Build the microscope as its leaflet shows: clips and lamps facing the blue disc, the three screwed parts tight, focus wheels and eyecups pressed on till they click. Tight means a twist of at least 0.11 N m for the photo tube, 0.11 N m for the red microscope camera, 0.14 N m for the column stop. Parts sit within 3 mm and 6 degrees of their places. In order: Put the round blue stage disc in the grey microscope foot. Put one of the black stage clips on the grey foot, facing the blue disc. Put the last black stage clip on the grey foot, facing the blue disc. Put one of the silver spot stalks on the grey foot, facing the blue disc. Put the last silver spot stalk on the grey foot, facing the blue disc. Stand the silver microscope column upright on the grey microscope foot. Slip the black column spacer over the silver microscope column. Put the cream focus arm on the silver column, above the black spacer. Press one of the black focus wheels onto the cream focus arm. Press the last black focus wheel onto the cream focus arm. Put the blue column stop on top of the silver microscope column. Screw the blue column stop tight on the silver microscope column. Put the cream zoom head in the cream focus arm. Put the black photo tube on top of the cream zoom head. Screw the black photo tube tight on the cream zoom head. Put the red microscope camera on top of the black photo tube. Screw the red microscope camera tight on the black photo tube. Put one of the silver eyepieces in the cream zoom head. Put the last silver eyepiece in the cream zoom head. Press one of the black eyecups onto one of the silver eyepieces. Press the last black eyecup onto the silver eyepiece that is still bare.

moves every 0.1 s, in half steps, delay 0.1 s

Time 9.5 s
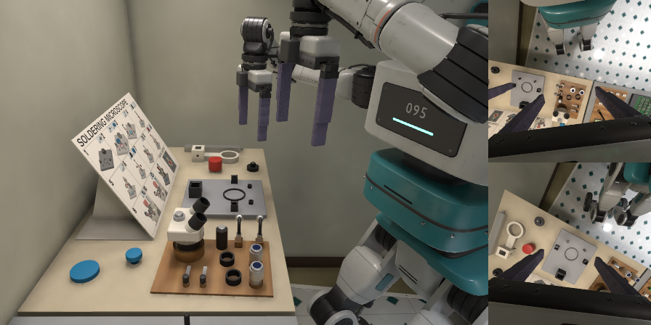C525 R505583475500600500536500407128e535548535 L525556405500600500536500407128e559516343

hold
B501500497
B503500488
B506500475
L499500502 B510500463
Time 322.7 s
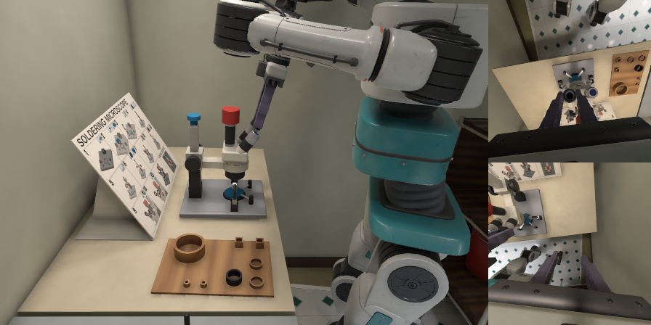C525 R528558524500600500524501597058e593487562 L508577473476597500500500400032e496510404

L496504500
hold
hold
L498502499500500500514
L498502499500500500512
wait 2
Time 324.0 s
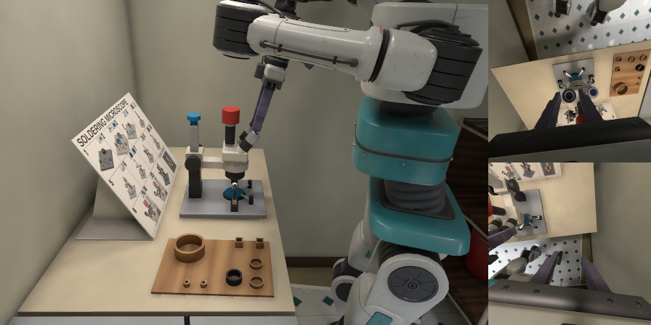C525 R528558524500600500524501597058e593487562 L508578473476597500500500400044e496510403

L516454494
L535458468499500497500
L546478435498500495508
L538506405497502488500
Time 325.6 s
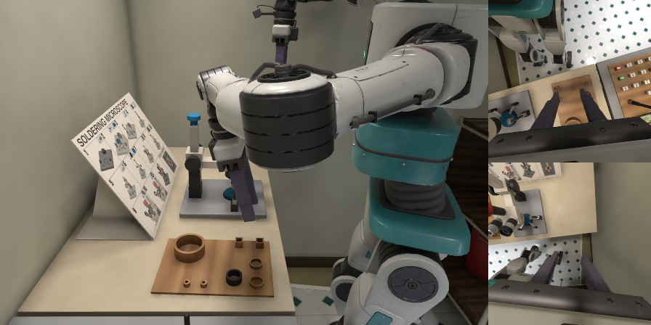C525 R528558524500600499524501597058e593487562 L501603394530595496488500401052e510528329

L457572456498504490500
L470566475498502495500
L483560485
L494548493
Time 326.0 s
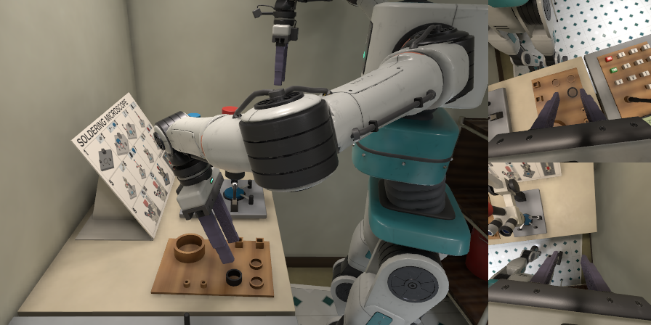C525 R528558524500600500524501597058e593487562 L493618385538592495486500401052e509533331

L505532498
L504516500
hold
hold
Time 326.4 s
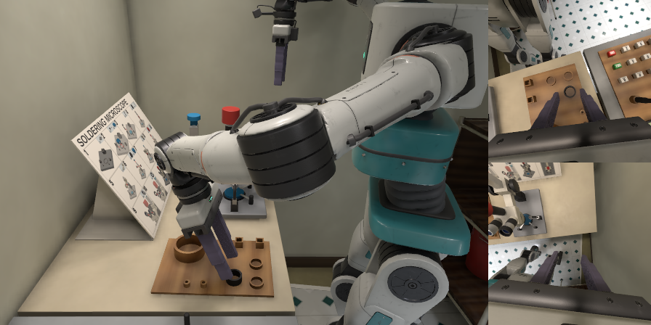C525 R528558524500600500524501597058e593487562 L493624385537593494486500401052e509535331

hold
hold
L500500500
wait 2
L507518499
L514534498
L514534498
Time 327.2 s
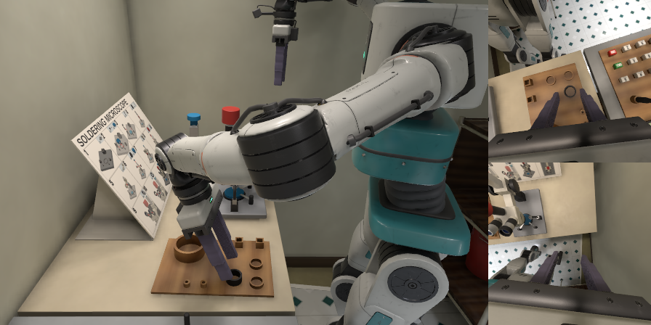C525 R528558524500600500524501597058e593487562 L495627385537593494486499401052e509536331

L510524498
L504512500503502499500
L502504501
L500500500500500500500
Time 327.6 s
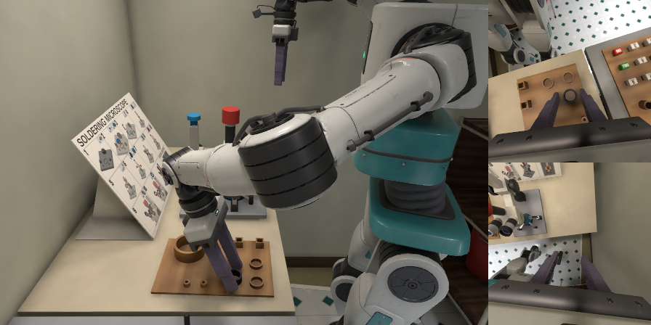C525 R528558524500600500524501597058e593487562 L496631384538593495485500401052e510537332

L500500500500500500460
L500500500500500500460
L500500500500500500460
L500498500500500500460
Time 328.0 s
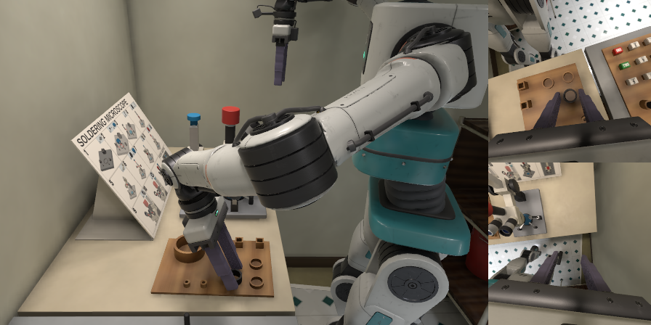C525 R528558524500600500524501597058e593487562 L496631384538593495485500401033e510537332

L500498500500500500490
L500500500500500500490
L500500500500500500490
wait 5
L501470503
L501438507499498502500
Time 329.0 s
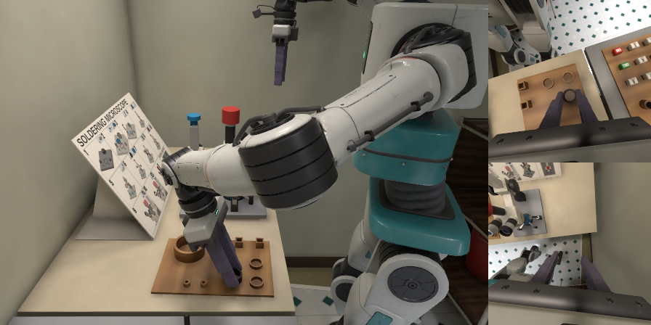C525 R528558524500600500524501597058e593487562 L497630384538592495485500401033e510536331

L503410521499498506500e502460486
L509394537499498511500
L513392557500496520500
L519402573500494524500
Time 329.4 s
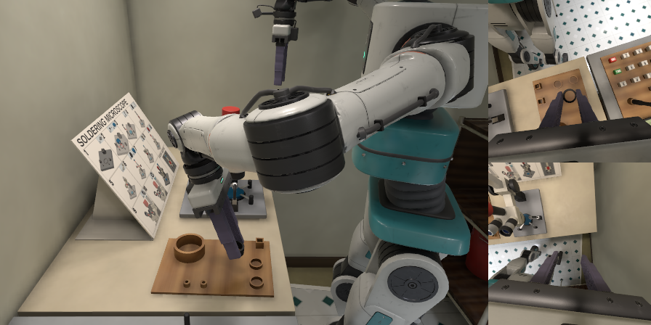C525 R528558524500600500524501597058e593487562 L498609391530595495487499401033e510528328

L523414588502494525500
L527424599502494525500
L529434604502494525500e447470581
L530440607503494526500
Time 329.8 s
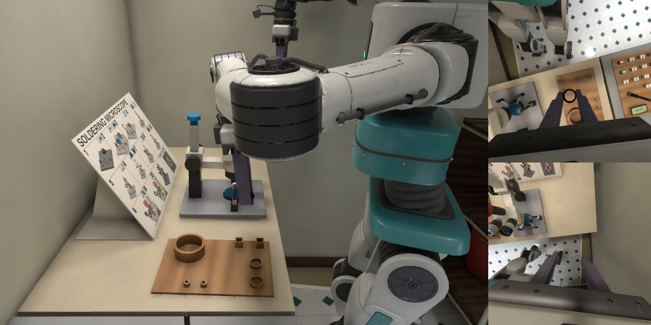C525 R528558524500600500524500597058e593487562 L503591410510599496492497400033e501522341

L531444609503494526500
L530446611503494526500
L529448608503494526500
L527452603505494522500
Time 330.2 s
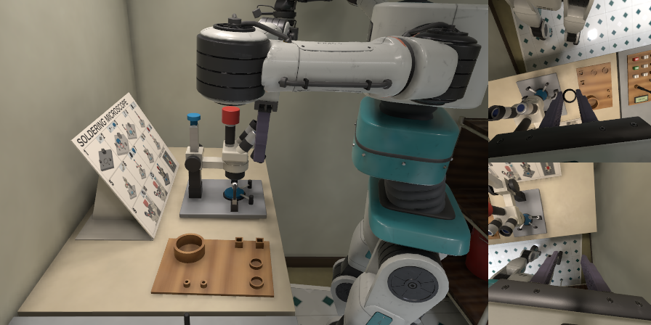C525 R528558524500600500524500597058e593487562 L510578435489599498497497400033e492514369

L525460593505496518500
L517468581503498512500
L500490562
L486512544503500504500
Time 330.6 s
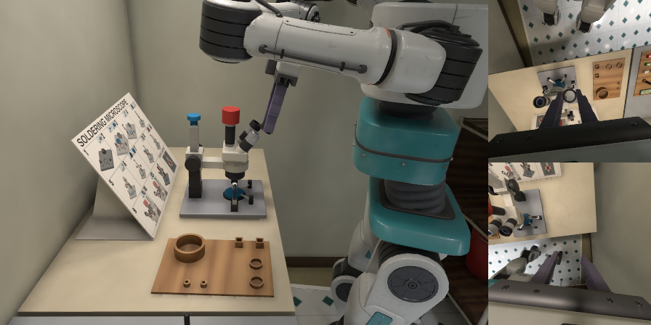C525 R528558524500600500524500597058e593487562 L514570454477597499500499400033e493508391

L481522522
L482522505
L487514499
hold
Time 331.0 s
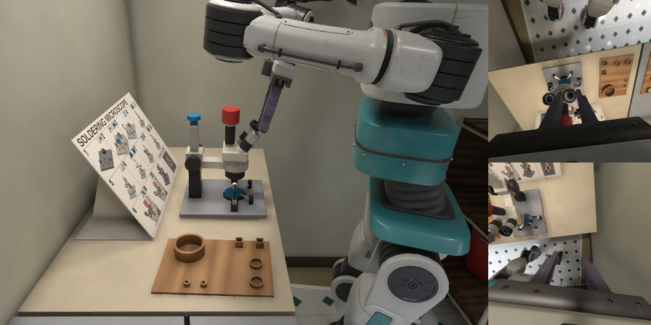C525 R528558524500600500524500597058e593487562 L510574458476597500500500400033e493510391

hold
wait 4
L500502500
L496506498501500498500
L495510497
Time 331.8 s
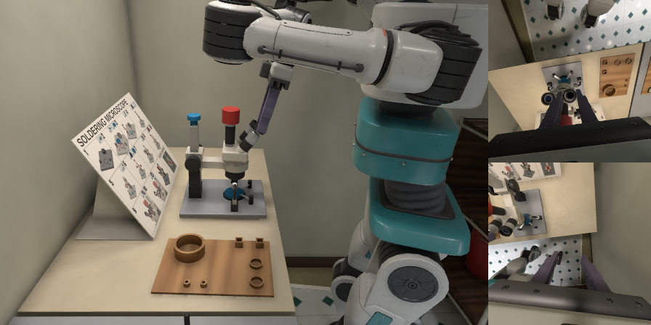C525 R528558524500600500524501597058e593487562 L510575458476597500500500400033e493511391

L494510499
L494508499
L494508499
L493510501
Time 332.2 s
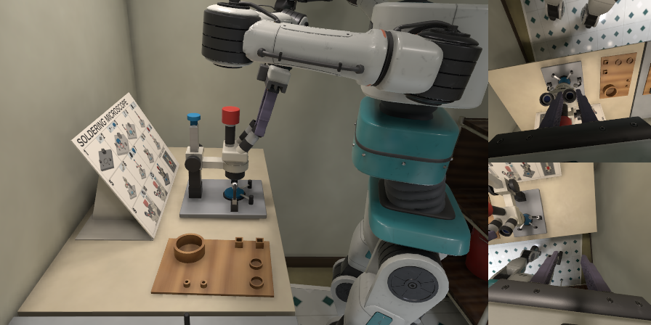C525 R528558524500600499524501597058e593487562 L509577458477597500500500400033e492512390

L493510501
hold
hold
hold
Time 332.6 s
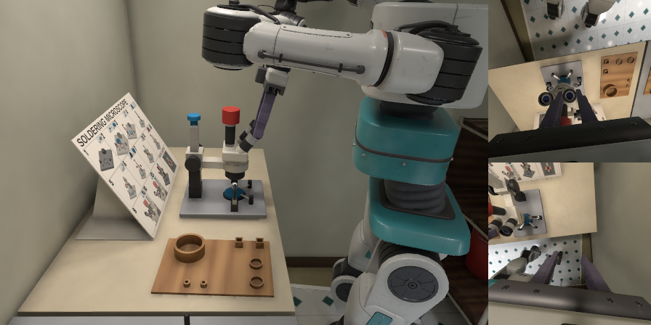C525 R528558524500600500524501597058e593487562 L508578458477597500500500400033e492513390

L500500500
hold
hold
hold
L500502500500500500514
L500502500500500500511
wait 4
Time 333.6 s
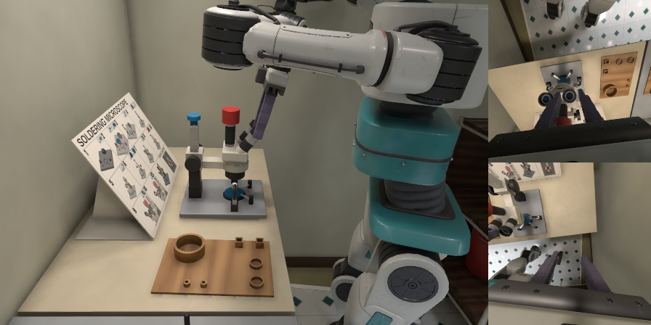C525 R528558524500600500524501597058e593487562 L508578458477597500500500400044e492513390

hold
hold
L505472498
L511448492501496498506
L510452456503478493500
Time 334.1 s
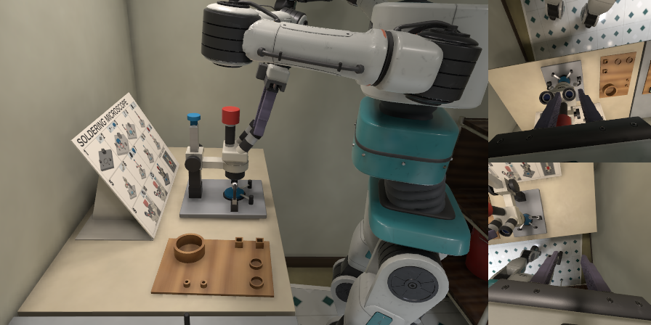C525 R528558524500600499524501597058e593487562 L509572457477597500501501400044e492510389

L505472418508458488500
L498504395510444483500
L492530390508434477500
L490536398506436478500
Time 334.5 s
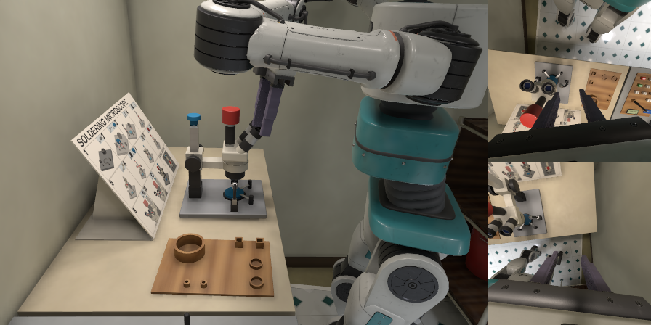C525 R528558524500600499524501597058e593487562 L509572436489599501541505409050e493513365

L493532411503444484500
L495524425500458487500
L495516440498472490500
L496510456498484495500
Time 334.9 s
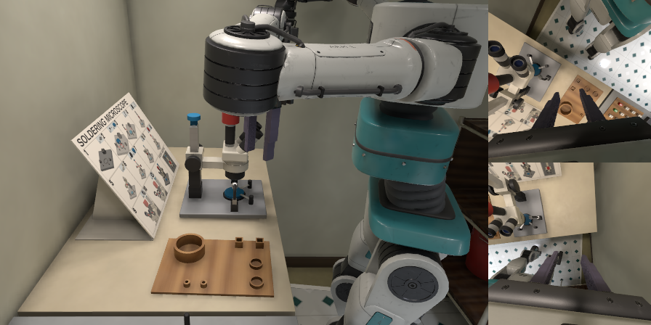C525 R528558524500600499524501597058e593487562 L507577419500600501569501428050e499518345

L498506471
L499502484
hold
hold
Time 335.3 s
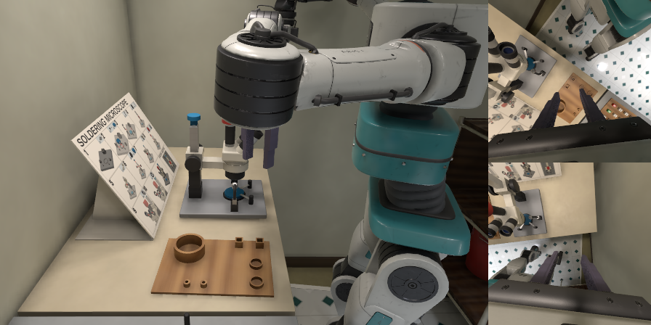C525 R528558524500600499524501597058e593487562 L507578415501600500571500429050e501519341

hold
hold
hold
hold
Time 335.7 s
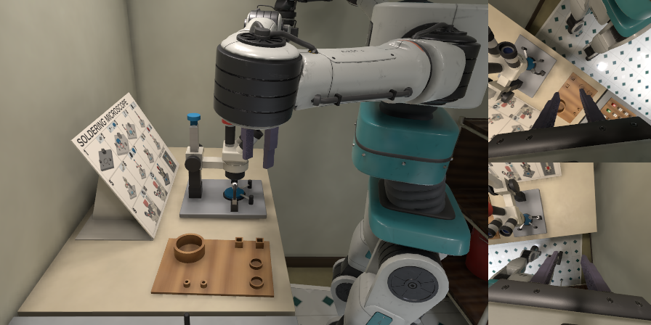C525 R528558524500600500524501597058e593487562 L507578415501600500571500429050e501519341

hold
hold
hold
hold
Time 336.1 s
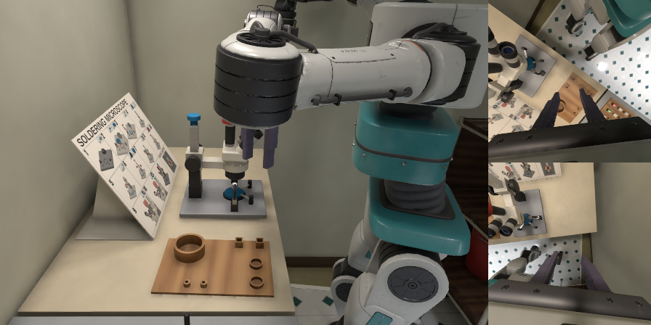C525 R528558524500600500524501597058e593487562 L507578415500600500571500429050e501519341

done
